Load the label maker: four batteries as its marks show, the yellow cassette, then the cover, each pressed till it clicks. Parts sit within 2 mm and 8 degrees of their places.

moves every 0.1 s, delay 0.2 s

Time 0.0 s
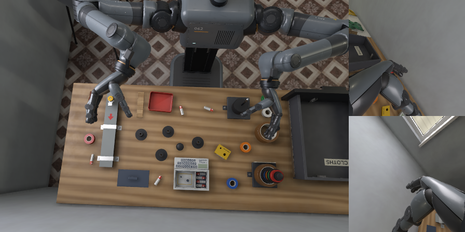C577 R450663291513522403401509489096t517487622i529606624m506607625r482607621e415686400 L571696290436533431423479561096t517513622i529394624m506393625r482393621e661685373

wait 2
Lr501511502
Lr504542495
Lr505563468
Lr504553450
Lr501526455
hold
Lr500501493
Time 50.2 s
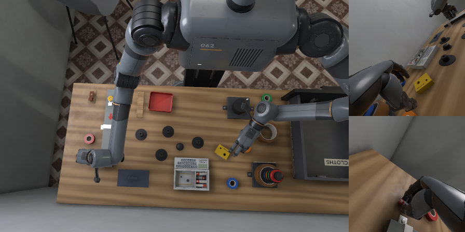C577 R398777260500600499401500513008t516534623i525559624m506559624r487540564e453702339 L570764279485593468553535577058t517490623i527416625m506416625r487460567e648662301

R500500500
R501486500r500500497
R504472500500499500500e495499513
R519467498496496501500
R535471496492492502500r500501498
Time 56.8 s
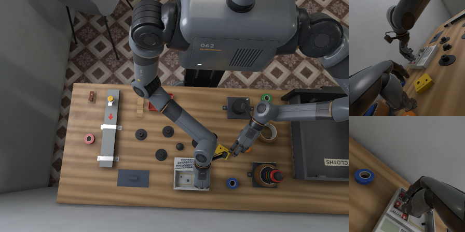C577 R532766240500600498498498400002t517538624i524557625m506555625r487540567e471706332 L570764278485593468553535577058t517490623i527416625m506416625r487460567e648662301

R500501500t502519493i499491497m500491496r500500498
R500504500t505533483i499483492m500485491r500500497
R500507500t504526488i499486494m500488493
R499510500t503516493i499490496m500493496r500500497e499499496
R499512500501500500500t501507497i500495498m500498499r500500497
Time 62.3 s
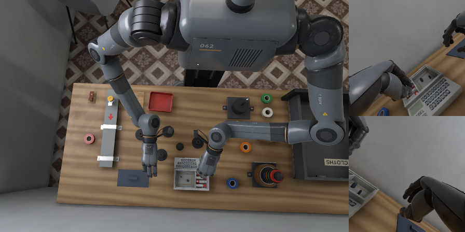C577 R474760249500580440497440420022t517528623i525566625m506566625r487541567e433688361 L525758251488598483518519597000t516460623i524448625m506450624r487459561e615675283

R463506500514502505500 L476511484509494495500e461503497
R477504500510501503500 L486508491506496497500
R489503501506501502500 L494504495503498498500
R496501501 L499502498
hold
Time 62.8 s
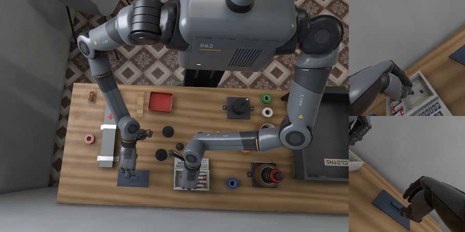C577 R451763250491591460498459409022t517528623i525566625m506566625r487541567e427682362 L510764241499600500505500600000t516460623i524448625m506450624r487459561e594678281

L500501500
hold
hold
hold
L508492508498501501500
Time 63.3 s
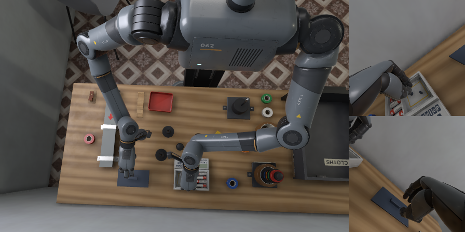C577 R450764250489592462498461408022t517528623i525566625m506566625r487541567e427681361 L510765241500600501504499600000t516460623i524448625m506450624r487459561e592678281

L517485516495502503500t501503501i500496501m500494501r500500501
L525486521491504506500t500517502i502482502m500480502r500501504
L528490525487506508500t500528501i502474501m500469501r500501505
L530493528486508508500t500527500i502474499m500474500r500501505e542498510
R500500500 L531495530486510507500i502482498m500483499r500500503e539496511
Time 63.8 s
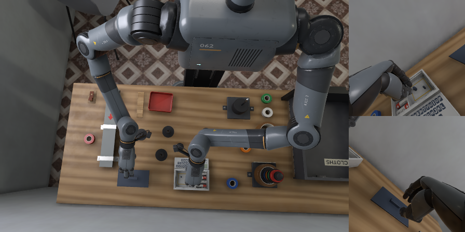C577 R450764250489592462498461408022t517528623i525566625m506566625r487541567e427681361 L516760246495600493507507599003t517464624i524444626m506444625r487459562e603677281

L533498531486511506500i501491499e538495513
L535499534487512504500e536494515
L537500536490513502500e534490514
L539501537492514499500e532486512
L540504537496514496500e529482509
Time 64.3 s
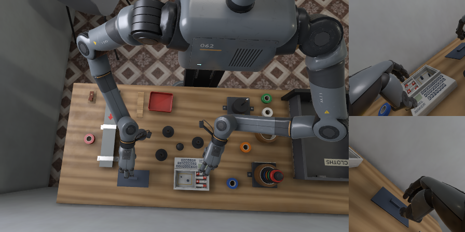C577 R450764250489592462498461408022t517528623i525566625m506566625r487541567e427681361 L532757261480594471522533592057t517490624i527416625m506416625r487460567e624675288

L539505535500513494500e526481509
L538506534504513491500e530481516
L537508533507512490500e532482522
L533510529509510490500e526485521
L526510523509507492500
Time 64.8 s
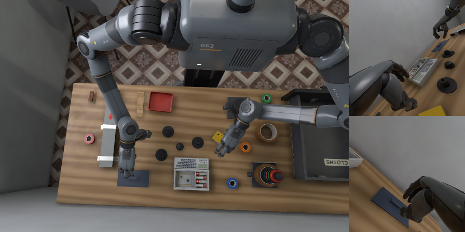C577 R450764250489592462498461408022t517528623i525566625m506566625r487541567e427681361 L553759280480594471546535581058t517491624i527416625m506416625r487460567e640666294

L517508515507504494500
L509505507504502497500e506496506
L504503503502501498500e505500508
Le504501507
L501500501
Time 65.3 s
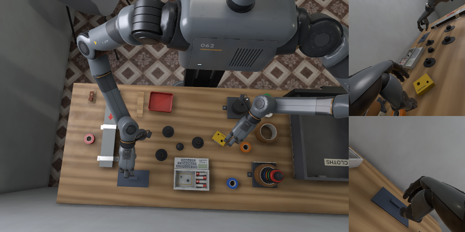C577 R450764250489592462498461408022t517528623i525566625m506566625r487541567e427681361 L566763291490598485559518579058t517491624i527416625m506416625r487460567e649660301

hold
hold
hold
L489505498504500498500
L478511496507500495500
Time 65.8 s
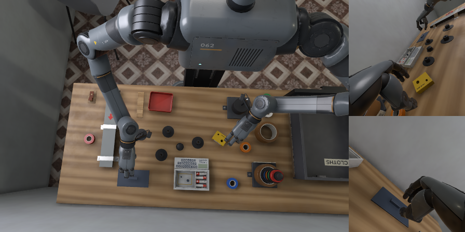C577 R450764250489592462498461408022t517528623i525566625m506566625r487541567e427681361 L566764292490599486560517578058t517491624i527416625m506416625r487460567e650661303

L473514495509499494500
L474515495508499494500
L482514497506500496500e480512486
L492514499t500497500i500502500m500503500e487509492
L498514500t500495500i500505500m500505500
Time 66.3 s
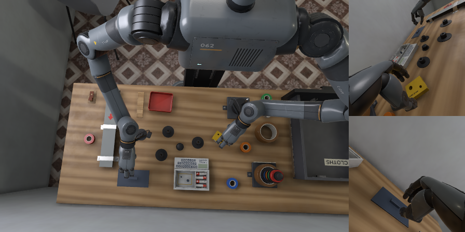C577 R450764250489592462498461408022t517528623i525566625m506566625r487541567e427681361 L556770290498600498560503580058t517491624i527416625m506416625r487460567e642667297

L500513500m500505500
L500508500t500496500i500505500m500505500
Lt500496500i500505500m500505500
Lt500496500i500505500m500505500
Lt500501500i500505500m500501500
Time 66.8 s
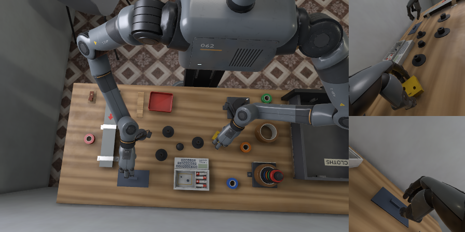C577 R450764250489592461498461408022t517528623i525566625m506566625r487541567e427681361 L554776290500600500560500580049t517486624i526421625m506421625r487460567e637672295

L501500500t500494499i500503499m500503499r500500499
Lt501485498i500506499m500506498r500500497
Lt502478496i499508498m500509497
Lr500500497
L499498499500499500500t502479496i499511498m500510497r500500497
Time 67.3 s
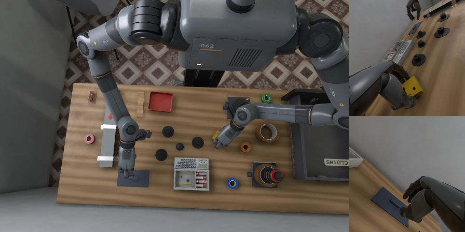C577 R450764250489592462498461408022t517528623i525566625m506566625r487541567e427681361 L554776290500600500560500580044t517485624i526424625m506424624r487460566e637672296

L497487497498499502500r500500497
L494476494495498504500r500500497
L490471490491496507500e506495503
L486473485488493510500r500500497e502501504
L481477480488492511500e497508504
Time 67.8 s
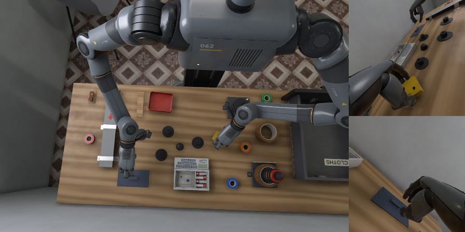C577 R450764250489592462498461408022t517528623i525566625m506566625r487541567e427681361 L553771288497600496559505581043t517484624i526425624m506425624r487460561e639670296

L477481476489491511500e492513502
L473485470491489511500m500510498r500499498e485516499
L469488465493487510500e478519496
L466493462498486508500e472519493
L465497461503486505500r500498499e468518491
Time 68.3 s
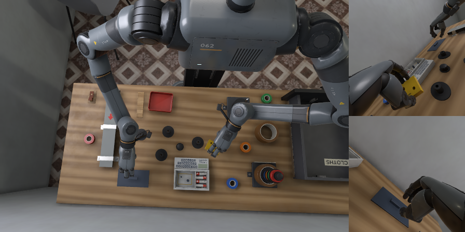C577 R450764250489592462498461408022t517528623i525566625m506566625r487541567e427681361 L541759276480595475541531586043t517484624i526425624m506425624r487460558e636675297

L465500461507487500500e464515488
L466503462510487497500e459511486
L468506465513489494500e457507485
L471508468514491493500e456503485
L475510472513492492500e456501487
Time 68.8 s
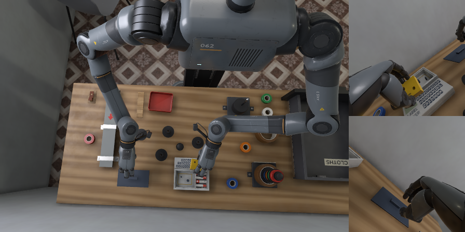C577 R450764250489592462498461408022t517528623i525566625m506566625r487541567e427681361 L523758255482596476516527595043t517484624i526425624m506425625r486457556e618683292

L479510476512493492500
L485508484509496494500
L492505491505498496500
L497502496502499498500
L499501499
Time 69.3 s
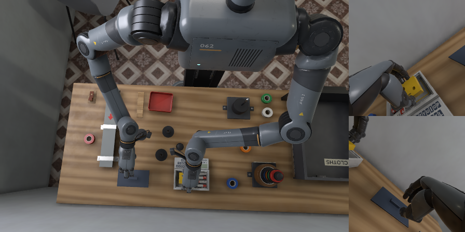C577 R450764250489592462498461408022t517528623i525566625m506566625r487541567e427681361 L510764242497600498505503600043t517484624i526425624m506425625r486457556e596684286

L500500499500500500500
L500500500
hold
hold
hold
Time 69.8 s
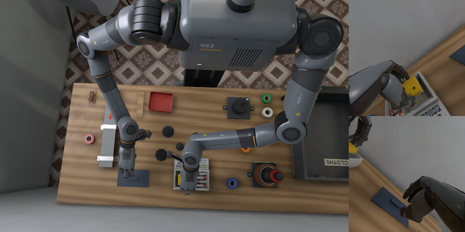C577 R450764250489592462498461408022t517528623i525566625m506566625r487541567e427681361 L509765241499600500504500600043t517484624i526425624m506425625r486457556e594684286

L500505500500500499500
L500510500501500498500
L499511501501500498500
L499509501
L500507500
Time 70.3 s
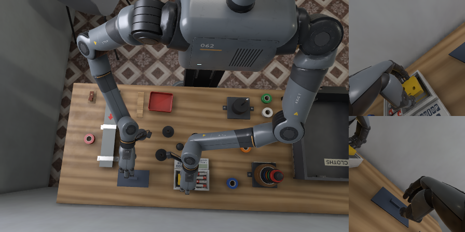C577 R450764250489592462498461408022t517528623i525566625m506566625r487541567e427681361 L509767241501600500504500600043t517484624i526425624m506425625r486457556e592684287

L501506500
L500504500
L500502500
hold
hold
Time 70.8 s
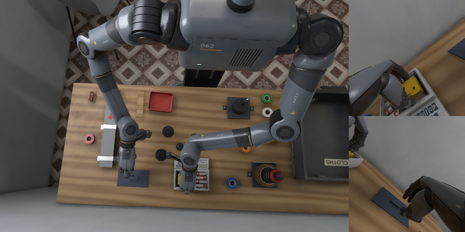C577 R450764250489592462498461408022t517528623i525566625m506566625r487541567e427681361 L509771241502600501504499600042t517484624i526425624m506425625r486457556e590686288

L500499500t501490499i500505500m500505499
L500498500t500501500i500501500m500501500
L500497500i500499500m500499500
L500497501t500502500i500499500m500499500
L500498501t500502500i500498500m500498500
L500498500t500503500i500497500m500497500
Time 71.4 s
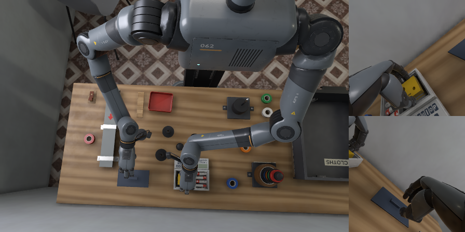C577 R450764250489592462498461408022t517528623i525566625m506566625r487541567e427681361 L509770241502600501504499600046t517485624i526423625m506423625r486457556e590686288

L500498500t500505500i500495500m500494500r500501504
Lt500504500m500496500r500503506
L501498500500500501500t500502500i500498500r500502507
L502497500500500502500t500496500i500503500m500504500r500501507e505497497
L502496500t500494500i500505500m500505500r500500505
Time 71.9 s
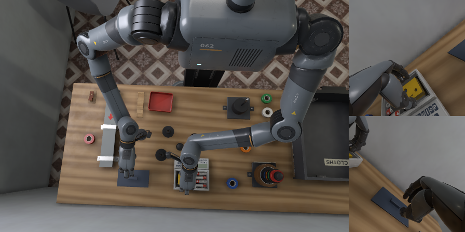C577 R450764250489592462498461408022t517528623i525566625m506566625r487541567e427681361 L509769241501600500505499600054t517488624i527418625m506418625r487459561e591685287

L500496500m500505500
Lt500499500i500501500m500501500
Lt500495500i500503500m500503499r500500499
Lt500499500r500500501
Lt500496499m500503499r500501500
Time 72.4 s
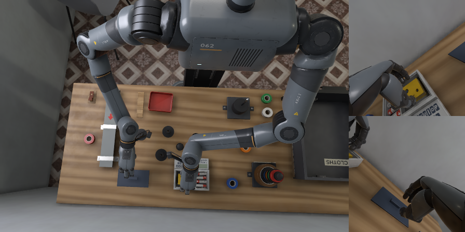C577 R450764250489592462498461408022t517528623i525566625m506566625r487541567e427681361 L509768241500600501505499600045t517484624i526422625m506422625r487460567e592684287

Lt500499500i500502500m500502500r500500501
Lt500496500i499506500m500504501
hold
Lt500496500i499506500m500505500
Lt500496500i500504500m500506500
Lt500496500
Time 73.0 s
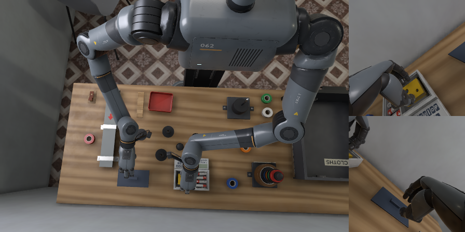C577 R450764250489592462498461408022t517528623i525566625m506566625r487541567e427681361 L509768241500600501505499600034t517479623i526429625m506428625r487460567e592684287

Lt500496500
Lt501490498i500506499m500505498r500500498
L500501500t500499500i500501500m500500499r500500499
Lm500499500
L500501500r500500501
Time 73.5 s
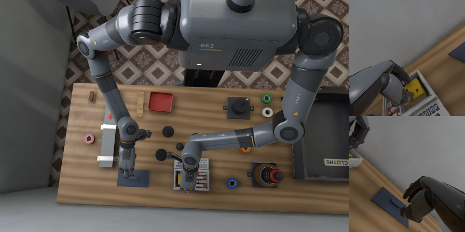C577 R450764250489592462498461408022t517528623i525566625m506566625r487541567e427681361 L509768241500600501505499600022t517472623i525434625m506434625r487460567e592684287

L500502500
L500503501i500499500
L500507501
L500511500
L500513500
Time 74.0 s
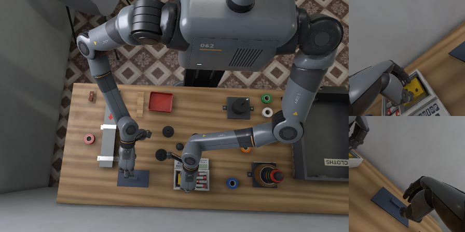C577 R450764250489592462498461408022t517528623i525566625m506566625r487541567e427681361 L509769241500600501504499600023t517473624i525434625m506434624r487460567e592685287

L502517501
L502518500t502499500
hold
Lt502499501
Lt502497500i500501500m500501500
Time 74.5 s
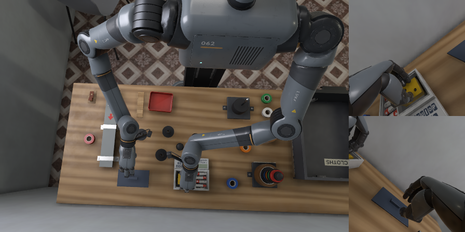C577 R450763251489591461498461408022t517528623i525566625m506566625r487541567e427681361 L509770241499600500505500600023t515473623i525434625m506434624r487460567e590685288

R499502496501500499500 L503515500t502492499i500504499m500504499r500500498
R499505490506500498500 L503505500t503486497i499506498m500506498r500500497
R500508484512499497500 L503492501e507496496
R501509482515499496500 L505477504t502491498i500504499m500502499r500500497e515491492
R501508484516499496500 L509467510t499509503i500495502m500494502r500500503e522490492
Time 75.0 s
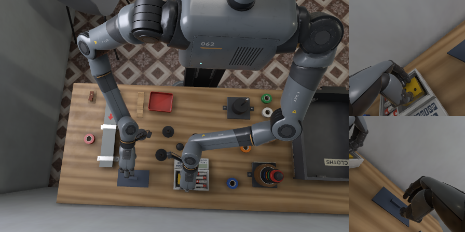C577 R450764250490593464497464407022t517528623i525566625m506566625r487541567e427681359 L509770241499600501505499600018t516470623i525436624m506437623r487460565e591686288

R501508486516500496500 L513470515t499512503m500494502r500500503e523492496
R501509487515500496500 L512476516e520494498
R500509490511500497500 L507487509i500498500
R499505495
L499500500
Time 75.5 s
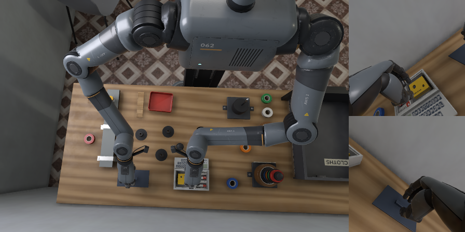C577 R451770242498600491498491400022t517528623i525566625m506566625r487541567e421673338 L514757247500600500505500600021t517472623i525434625m506434624r487460566e601682285

R500500501500500500500
hold
R501499500
hold
hold
